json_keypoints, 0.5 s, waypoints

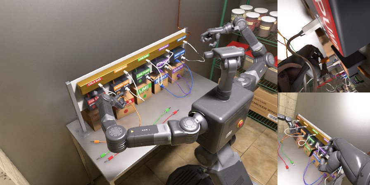R 336 -311 457, 21 43 -88, 78 47 41, 19, tips 16 23 106, 17 70 108, 6 44 74, -10 40 66, -22 39 59. L 542 214 214, 20 -98 -3, -8 -5 100, 4, tips 18 -33 106, 18 -59 108, 6 -45 63, -10 -43 56, -22 -42 51. Base. Camera -347 760 1103, 61 -46 -64, -64 -77 -6
{"right": {"points": [311.6, -362.8, 563.0, 321.3, -320.4, 449.5, 351.5, -302.4, 465.4], "thumb": [16.4, 23.3, 106.2], "index": [16.9, 70.0, 107.7], "middle": [6.1, 43.5, 74.1], "ring": [-9.8, 40.1, 65.8], "little": [-21.6, 39.4, 59.1]}, "left": {"points": [517.4, 331.3, 217.2, 540.7, 213.3, 225.7, 542.7, 214.5, 201.5], "thumb": [17.5, -32.9, 106.1], "index": [18.1, -59.4, 107.9], "middle": [6.0, -45.0, 62.6], "ring": [-10.1, -43.0, 55.8], "little": [-21.9, -41.6, 50.7]}, "base": [0.0, 0.0, 0.000]}

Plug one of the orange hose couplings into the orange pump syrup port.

{"right": {"points": [311.5, -362.8, 562.9, 321.4, -320.4, 449.5, 351.6, -302.4, 465.4], "thumb": [16.5, 22.6, 106.6], "index": [17.0, 70.5, 107.9], "middle": [6.6, 43.3, 73.9], "ring": [-9.9, 39.8, 65.2], "little": [-21.7, 39.4, 58.6]}, "left": {"points": [522.5, 331.3, 217.0, 545.8, 213.3, 223.5, 547.5, 214.3, 203.6], "thumb": [18.4, -38.9, 102.1], "index": [19.1, -52.5, 104.9], "middle": [6.1, -45.1, 62.6], "ring": [-10.0, -42.6, 55.8], "little": [-21.4, -41.3, 50.9]}}
